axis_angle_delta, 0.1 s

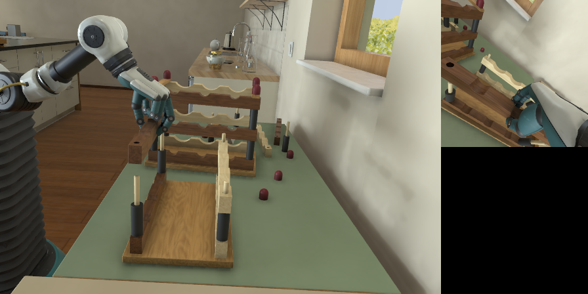R 686 -393 229, 0 0 -100, 100 -1 0, 19, tips 15 29 124, 24 63 125, 7 64 125, -9 38 59, -21 40 52. Base. Camera 815 -1170 455, 4 95 -32, 100 -1 7

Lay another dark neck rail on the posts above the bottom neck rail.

position: 0.0 -0.1 -1.1; gripper: 0.4; thumb: 0.2 1.8 -0.5; index: -0.1 -0.9 -0.2; middle: -0.1 -0.7 -0.3; ring: 0.0 0.0 0.0; little: 0.0 0.0 0.0
base: 0.0 0.0 0.0
